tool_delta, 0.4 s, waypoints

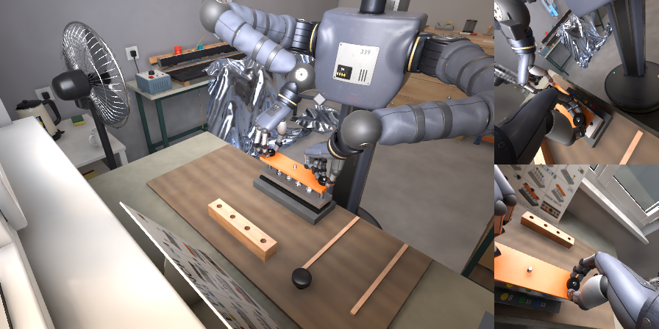R 64 462 743, 0 100 0, -86 0 -51, 21, tips 15 29 124, 25 64 125, 6 65 125, -10 41 61, -21 40 56. L 192 463 604, 0 100 0, 32 0 -95, 22, tips 15 -28 124, 24 -65 125, 6 -65 125, -10 -40 62, -21 -40 56. Base. Camera 596, -1 57 82, 100 1 0

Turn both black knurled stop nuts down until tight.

R501500500500500536485t503528489i497485495m499486494r500501496l500500497 L500500500500500536484t502476491i498513496m500512496r500499495l500499497 B500500501
